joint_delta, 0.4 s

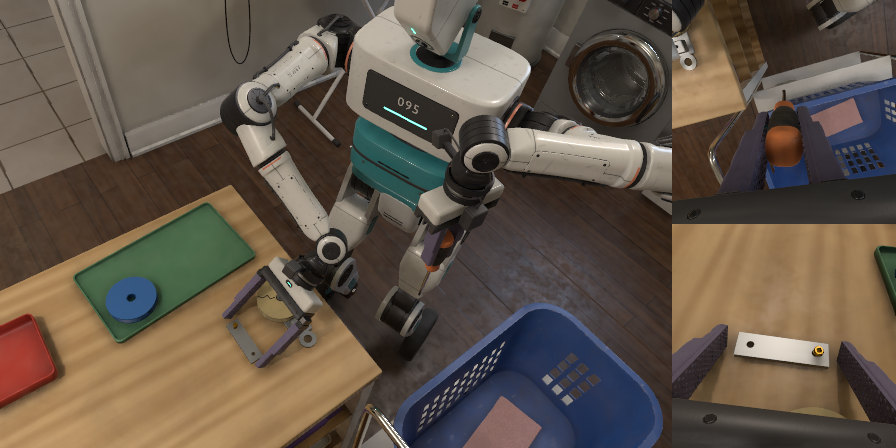R joints 95 0 -126 87 -134 76 125, 597 -44 17, 74 -24 -63, -31 -95 0, 118. L joints 143 46 -115 113 -53 91 125, 360 201 275, 0 1 -100, -91 42 0, 29. Torso joints 335. Base. Camera 911 290 999, -54 -29 -79, -57 81 9

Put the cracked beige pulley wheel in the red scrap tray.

R537524510545517490470506 L500500500500500500500471 B500500500
